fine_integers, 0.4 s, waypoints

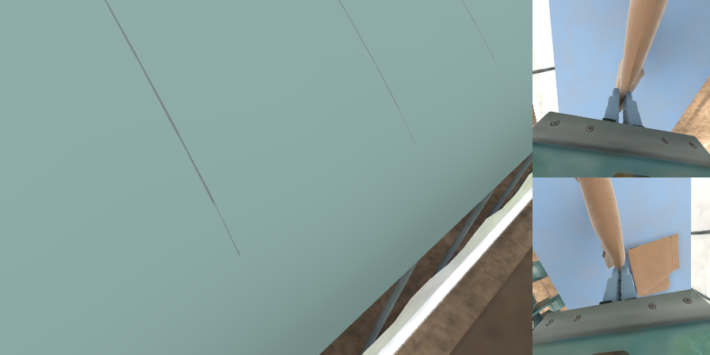R 479 151 310, 21 11 -97, 98 -2 21, 4. L 478 391 312, 21 0 -98, -98 -1 -21, 8. Base. Camera 1309 -625 1065, -58 48 -66, 63 78 2
47941,15125,30996,21644,21553,3457,363,47816,39104,31225,-21168,20969,-2259,815,0,0,0

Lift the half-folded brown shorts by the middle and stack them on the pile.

48268,14631,31093,21493,21437,3568,0,48149,38605,31323,-21161,20960,-2283,492,-3,-21,-4
